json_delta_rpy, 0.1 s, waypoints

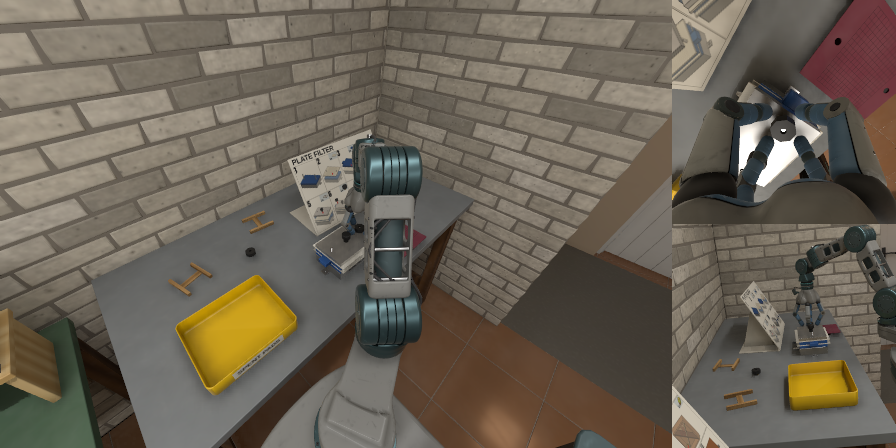R 433 -413 103, 0 0 -100, -99 13 0, 48, tips 0 -34 157, 33 0 158, 0 33 158, -33 0 157. Base. Camera 1 105 705, 55 -51 -66, -69 -73 0

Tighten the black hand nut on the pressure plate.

{"arm": {"position": {"x": -1.0, "y": -0.7, "z": -0.5}, "rotation": {"roll": -0.3, "pitch": 0.0, "yaw": 0.5}, "thumb": {"thumb_x": 0.0, "thumb_y": 0.0, "thumb_z": -0.9}, "index": {"index_x": 0.4, "index_y": 0.0, "index_z": 0.1}, "middle": {"middle_x": 0.0, "middle_y": 0.5, "middle_z": -0.7}, "ring": {"ring_x": -0.4, "ring_y": 0.0, "ring_z": 0.1}}, "base": {"forward": -0.1, "left": 0.0, "turn_left": 0.0}}
